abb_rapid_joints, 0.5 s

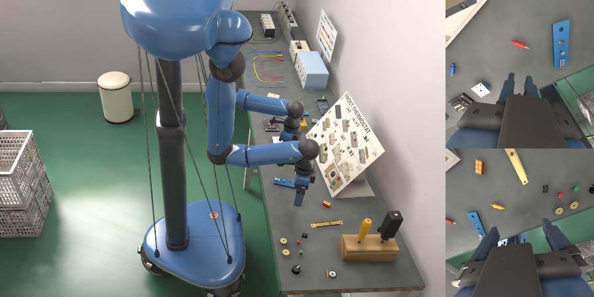R joints 15 -8 118 0 -111 -2, 369 -293 139, 0 0 -100, -23 -97 0, 94. L joints -35 3 99 0 -102 -8, 388 3 93, 0 1 -100, -68 -73 -1, 24. Torso joints 784. Base. Camera -22 -1278 1246, 7 75 -66, 100 -6 4
T_ROB_R: MoveAbsJ [15.0,-7.5,118.5,0.0,-110.8,-1.8], vmax, fine, tool0;
T_ROB_R: g_MoveTo 94.0;
T_ROB_L: MoveAbsJ [-34.9,3.1,98.7,-0.4,-102.0,-8.3], vmax, fine, tool0;
T_ROB_L: g_MoveTo 24.2;
Set_torso [783.9];
Set_base [0.0,0.0,0.0];

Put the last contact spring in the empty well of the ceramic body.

T_ROB_R: MoveAbsJ [15.0,-7.6,118.6,0.0,-110.9,-1.8], vmax, fine, tool0;
T_ROB_L: MoveAbsJ [-45.9,16.1,75.5,0.2,-91.6,25.6], vmax, fine, tool0;
